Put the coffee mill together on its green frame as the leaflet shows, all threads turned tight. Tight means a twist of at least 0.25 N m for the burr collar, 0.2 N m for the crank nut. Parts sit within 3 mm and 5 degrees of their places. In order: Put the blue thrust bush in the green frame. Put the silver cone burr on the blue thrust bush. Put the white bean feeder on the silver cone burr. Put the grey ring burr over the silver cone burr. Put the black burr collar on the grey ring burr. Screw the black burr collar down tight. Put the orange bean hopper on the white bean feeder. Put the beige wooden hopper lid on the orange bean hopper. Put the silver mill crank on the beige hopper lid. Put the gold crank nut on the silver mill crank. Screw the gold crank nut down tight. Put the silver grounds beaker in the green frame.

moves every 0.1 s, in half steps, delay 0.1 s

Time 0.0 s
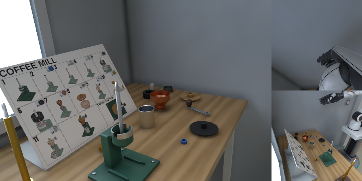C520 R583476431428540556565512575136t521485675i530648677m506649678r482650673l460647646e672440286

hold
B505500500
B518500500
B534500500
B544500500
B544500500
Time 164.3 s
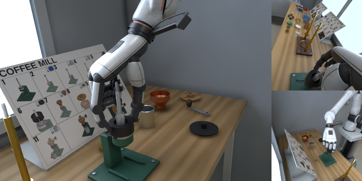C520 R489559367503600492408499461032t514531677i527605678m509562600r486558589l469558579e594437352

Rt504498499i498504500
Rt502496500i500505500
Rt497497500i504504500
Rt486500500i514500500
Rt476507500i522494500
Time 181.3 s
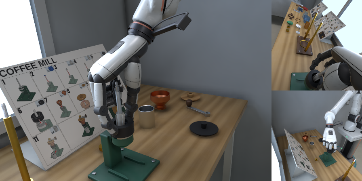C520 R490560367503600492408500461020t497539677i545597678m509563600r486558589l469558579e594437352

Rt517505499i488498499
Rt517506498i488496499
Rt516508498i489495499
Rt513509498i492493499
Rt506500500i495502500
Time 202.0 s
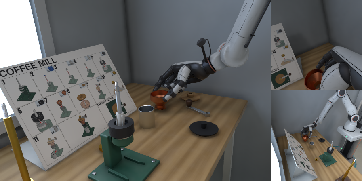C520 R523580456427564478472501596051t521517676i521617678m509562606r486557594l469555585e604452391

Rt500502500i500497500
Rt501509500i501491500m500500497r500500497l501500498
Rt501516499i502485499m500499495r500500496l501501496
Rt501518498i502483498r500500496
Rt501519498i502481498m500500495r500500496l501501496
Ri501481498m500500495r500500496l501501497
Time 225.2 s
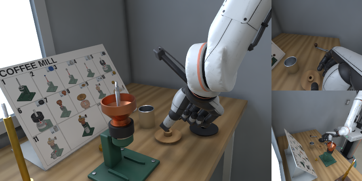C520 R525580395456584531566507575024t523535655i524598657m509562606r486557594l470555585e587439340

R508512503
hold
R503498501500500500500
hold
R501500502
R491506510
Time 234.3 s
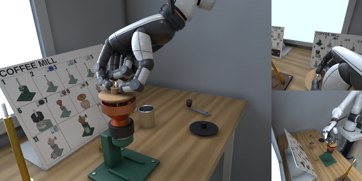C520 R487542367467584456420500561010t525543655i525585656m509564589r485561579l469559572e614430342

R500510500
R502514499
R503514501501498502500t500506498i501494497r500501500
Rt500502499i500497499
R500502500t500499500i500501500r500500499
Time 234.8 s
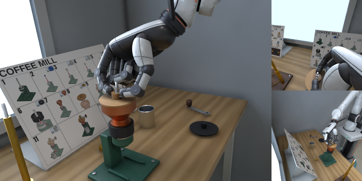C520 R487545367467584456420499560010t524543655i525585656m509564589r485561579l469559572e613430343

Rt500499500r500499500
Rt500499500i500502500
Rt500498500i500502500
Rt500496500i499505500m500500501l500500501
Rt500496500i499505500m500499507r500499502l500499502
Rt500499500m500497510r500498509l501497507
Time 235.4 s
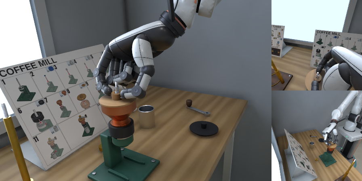C520 R487545367467584456420499560017t524539655i525590657m509564589r486560580l468559573e612430343

Rt500502500i500502500m500498511r500498507l501498505
Rm500500508l502497505
Rm500501506r500500503l501498504
Rr500500503
Rr500500503l501500503
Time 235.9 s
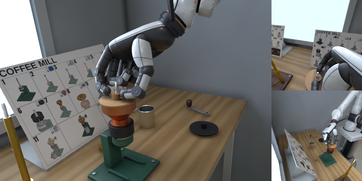C520 R487545367467584456420499560016t524540655i524593657m509562604r486558589l470554581e612430343

Rr500500503
R503498501t500498500i500502500r500500503l500501502
R507490506t499496500i499504500
R511478511
R518468519
R523462527t500499500
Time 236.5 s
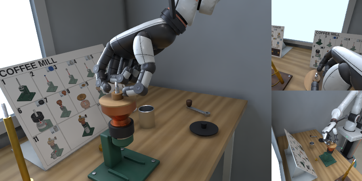C520 R488543368467583456420499560021t524537655i524597657m509562605r486558593l469555584e614430343

R522468528
R517476521
R511488511499500498500
hold
hold
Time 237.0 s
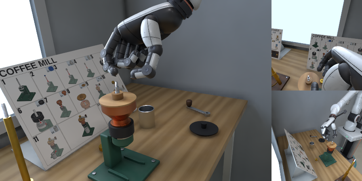C520 R493536374466583456420499560023t524536655i524597657m509562605r486558593l469555584e619429341

hold
R503498501t500498503i500504505m499500504
Rt500487514i501518516m498502524
Rt501470522i501537521m498528556
Rt502456516i508538514m500562562
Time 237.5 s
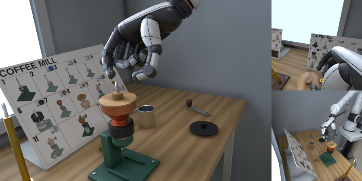C520 R493536374467584456420500560038t524527665i524611670m508562623r486558593l469555584e619429341

Rt499464504i505527502m501574543
Rt497480498i507512498m502552514
Rm501528501
Ri504505499m501513500
Rm500507500
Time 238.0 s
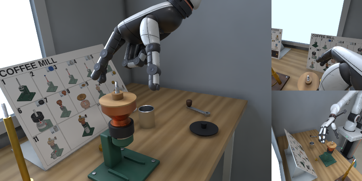C520 R493536374467584456420500560136t522484675i533647678m509645678r486558593l469555584e619429341

Rt500506502i501498501m500498500
R508504510502496499500t500512502i500492501m500491500
R516510524504492499500t500515501i500487501m500488500
R527518541505488496500t500511500i500489500m500488500
R537526557509482495500t500509500i500490500m500488500
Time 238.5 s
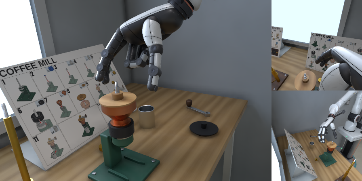C520 R495537377469585456418499557118t522498677i534636678m509638678r486558593l469555584e618429342

R542532565512480493500t499511500i500489500m500488500
R543534567512480493500t500511500i500489500m500488500
R543534567512478493500t500510500i500490500m500488500
R545532566512478493500t500509500i500489500m500488500
R545532566513478495500t500509500i500489500m500488500
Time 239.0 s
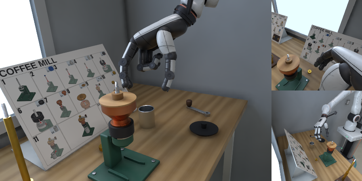C520 R507547395483591461408499539084t522514677i534620678m509618678r486558593l469555584e612431350

R545534566515478494500t500508500i500489500m500488500
R545534566515480494500t500509500i500488500m500488500
R545532566514480497500t500509500i500488500m500490500
R547532566514478497500t500510500i500494500m500495500
R547534566514478497500t500501499i500498499
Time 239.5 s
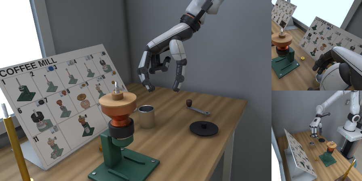C520 R520557414493596471402499519051t521528677i534600678m509600678r486558593l469555584e608435362

R544534564514480497500t500504499i500496499m500496499r500500499l501500499
R545534566515480499500t500503500i500498500m500499500r500500501l501500500
R546532564515478499500t500503500m500499500r500499500
R546532564515478499500t500499500m500501500r500500501l500500501
R546532564515480501500t500501500i500501500m500501500
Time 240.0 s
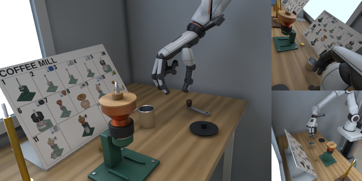C520 R533567433500599483400499498043t522533676i534598678m509598678r486557593l470555584e606441375

R547534566515480501500t500502500
R546534564515478501500
R545532562513480501500
R538526550511484502500
R527518532509488501500
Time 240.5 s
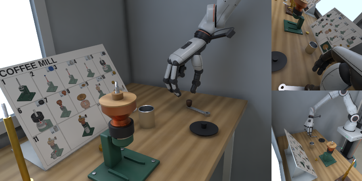C520 R546577452500600496402499478043t522534676i534599678m509598678r486557594l470555585e607448388

R515508518
hold
R501498497502500499500
hold
hold
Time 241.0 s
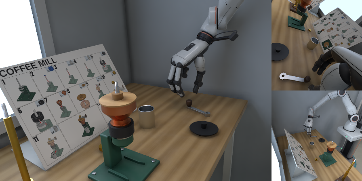C520 R549579455500600500403500474043t522535676i534599678m509598678r486557594l470555585e608451391

R502508495
R506518487
R506528483
R505530485
R505530490
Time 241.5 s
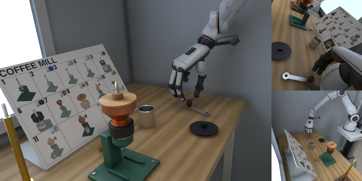C520 R550583453500600500403500474043t522535676i534599678m509598678r486557594l470555585e607451392

R502526495
R503516497
hold
hold
Rt500503500i500496500m500496500
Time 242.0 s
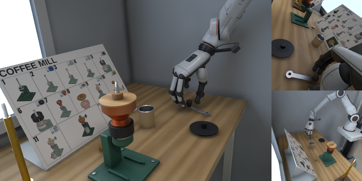C520 R550588452500600500403500474043t522535676i534599678m509598678r486557594l470555585e607453394

Rt500504500i500495500m500495500
Rt500504500i500495500m500495500
Rt500504500i500495500m500495500
Ri500495500m500495500
Rt499503500i500495500m500495500
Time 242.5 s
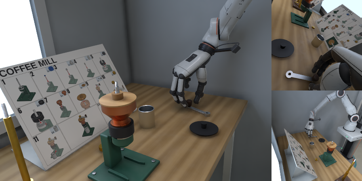C520 R550588452500600500403500474030t522540676i534592678m509591678r486557594l470555585e607453394

Rt499504500i500495500m500495500
Ri500495500m500495500
Rt500504500i500494500m500495500
Rt500504500i500494500m500495500
Rt500504500i500494500m500495500
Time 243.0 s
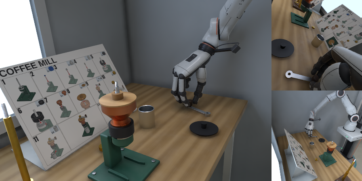C520 R550588452500600500403500474017t521545677i534583678m509584678r486557594l470555585e607453394

Rt500499500i500494500m500500499
R501500497t501506498i499497498m500497498r500500499l500500499
Rt502517495i498494497m500493496r500500496l501501497
Rt502523493i498492496m500490496l501501496
Rt501518495i498492497m499491497r500500496l501501496
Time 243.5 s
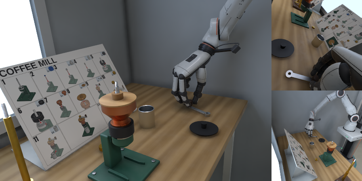C520 R550589452500600500403500474013t522547676i534580678m509582677r486557591l470556583e607453394

Rr500500496l501501496
Rr500500496
Rr500501496l500501497
Rr500501496l500501497
hold
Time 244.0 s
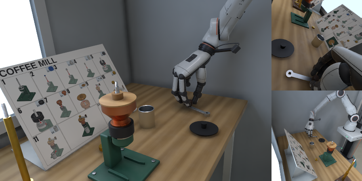C520 R550588452500600500403500474012t521547676i534579678m508582678r486558585l470558577e607453393

R502492499r499501496l500501497
R500476500
R496456495500502500500
R483438483501510497500r500502498l500501498
R469426469500520496500m500491496
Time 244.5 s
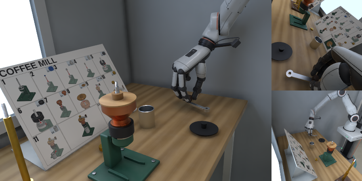C520 R549582452500600500403500476012t521547676i534579678m508582678r486559581l469559573e607451391

R456422457500528494500t502520494i498491497m500490496
R450426448500532494500t502523493i498490496m500489495r500501499
R446428444500534496500t502524492i498489496m500488494
R448428443501536497500
R450430442501536497500
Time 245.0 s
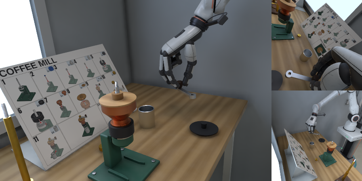C520 R536562439505600499400505505012t521547676i534579678m509582678r486561579l469560572e608438371

R451434440501534497500
R455440440502534499500
R461446442503532501500
R466452445501528502500
R468456446501526502500
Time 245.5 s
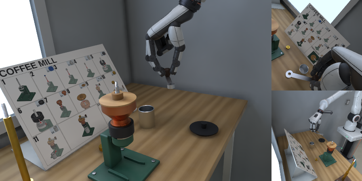C520 R523545423506600499407506536012t521547676i534579678m509582678r486561579l469560572e614431350

R469458448501526504500
R468456446500526504500
R470458445499528503500
R472462444499528503500
R471464442501528502500
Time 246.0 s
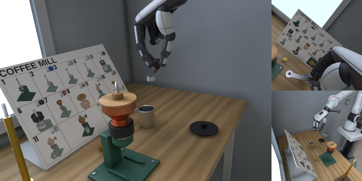C520 R514534408503600499419503559012t521547676i534579678m509582678r486561579l469560572e621429340

R471466441501528502500
R472470438501530502500
R475474441501530502500
R480478454503524501500
R487486473503516501500
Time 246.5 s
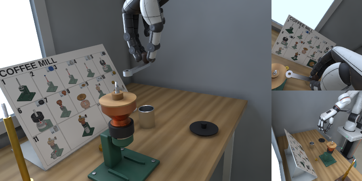C520 R506527393501600500436501577012t521547676i534579678m509582678r486561579l469560572e624429337

R495494487
hold
R503498501498500501500t502521493i498491497m499489495
Rt501516495i498493498m499491496
hold
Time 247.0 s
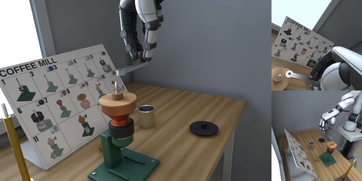C520 R504525389500600501442499582012t521547676i534579678m509582678r486561579l469560572e623429337

R502500499
R498502494
R495504487
R493506481
R492506479
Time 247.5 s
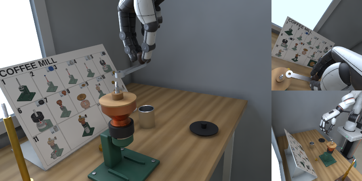C520 R503526387500600501442499582012t521547676i534580678m509582678r486561579l469560572e623429337

R492506486
R496506491
R498506494
R501504497
R503506501
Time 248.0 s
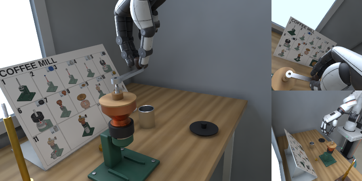C520 R501528384500600501442500582012t521547676i534580678m509582678r486561579l469560572e621429337

R503506501
hold
hold
hold
R503504501
R503508501
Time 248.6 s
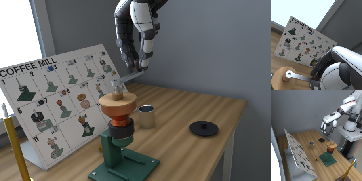C520 R501529384500600501442500582012t521547676i534580678m509582678r486561579l469560572e621429337

R502508499
R502506499
R501504502
R499502503
R499500503
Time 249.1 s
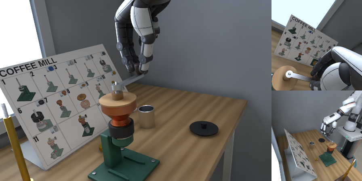C520 R501531384500600501442500582012t521547676i534579678m509582678r486561579l469560572e620429338

R499500503
R500498504
R500498504
R499498503t502518495i498492497
Rt503520494i498491497m499489496
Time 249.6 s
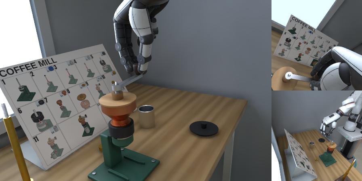C520 R500532385500600500442500582012t520547676i534579678m509583678r486561579l469560572e619429338

Rt503523493i498490496m499488495
Rt504524492m499487494
hold
R501500502500498500500t503517495i498493497m500490496
R499504503501494502500t503516495m500491496
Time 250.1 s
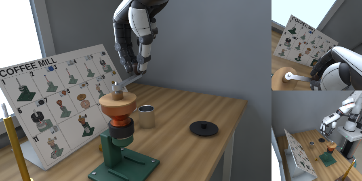C520 R500532385500600501442500581011t520548676i534579678m508582678r486561579l469560572e618429338

R497506503499492503500t503517495m500490496
R495504504499490503500t503520494i498491497m500489495
R495504504501490502500t503522493i498490497m499488495
R497504503501492502500t504523492i497489496m499487494
hold
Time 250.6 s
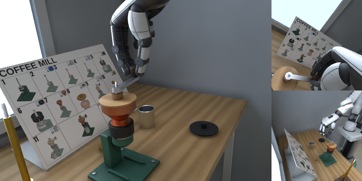C520 R499533386499600501435499576011t520548676i534579678m508583678r486561579l469560572e618429338

hold
hold
Rt502512497i499495498m500493497
Rt500499500i500499500m500499500
Ri500501500m500501500
Rt500499500i500502500m500502500
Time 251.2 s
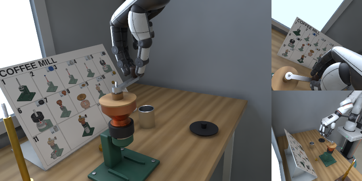C520 R498534386498600501434499575013t520547676i534580678m508583678r486561579l469560572e618429338

Rt500499500i500502500m500502500
Rt500498500i500503500m500502500
Rt501491500i500513500m500509499r500498505l501498505
Rt501493500i500511500l500498504
Rt501496500m501505500r500498510l501497508
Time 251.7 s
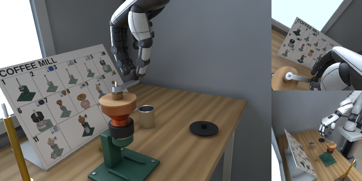C520 R498534386498600501434498576023t520542676i534586678m508588678r486560580l469559573e618429338

Rt501501500l500499505
R502492499l500500504
R502482499r500500503l500500502
R503468501r500500503l501500502
R503456501l501500502
